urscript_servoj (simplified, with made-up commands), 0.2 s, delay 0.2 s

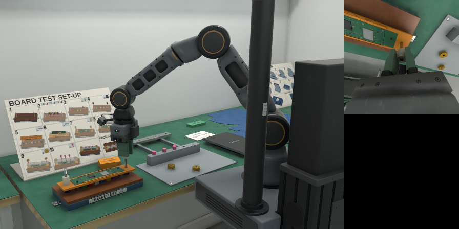R joints -51 28 100 0 52 12, 351 363 912, 0 0 -100, 64 -77 0, 18. Torso joints 452. Base. Camera -693 756 1322, 85 -47 -25, -48 -88 -1
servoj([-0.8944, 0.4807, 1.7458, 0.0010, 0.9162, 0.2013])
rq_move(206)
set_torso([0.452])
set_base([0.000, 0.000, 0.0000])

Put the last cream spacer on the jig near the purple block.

servoj([-0.8947, 0.5338, 1.7656, 0.0010, 0.8418, 0.2016])
rq_move(232)
set_base([0.000, 0.000, -0.0002])
